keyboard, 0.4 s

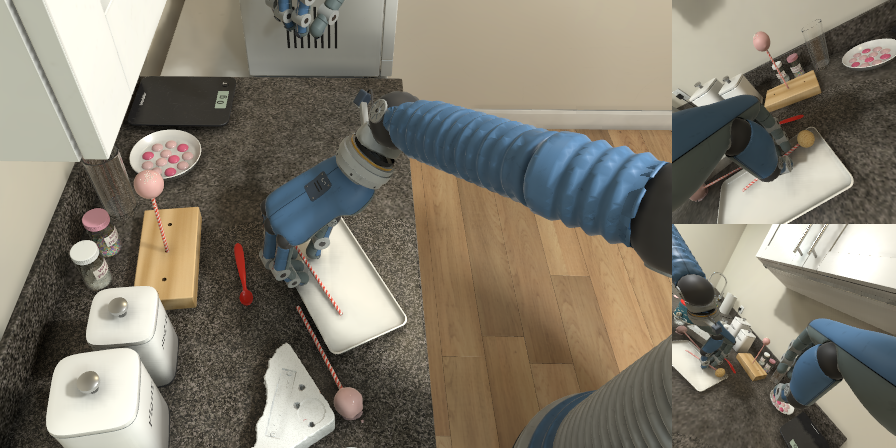R -48 590 955, -36 86 -35, -62 -50 -61, 26, tips 26 49 198, 37 101 200, 7 101 199, -22 101 194. L -58 831 626, -1 100 3, 92 0 39, 12, tips 26 -56 197, 37 -94 200, 7 -94 199, -22 -95 194. Camera 862, 0 77 64, 100 0 0

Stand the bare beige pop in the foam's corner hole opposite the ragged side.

R> x1 L> thumb 1 0 1
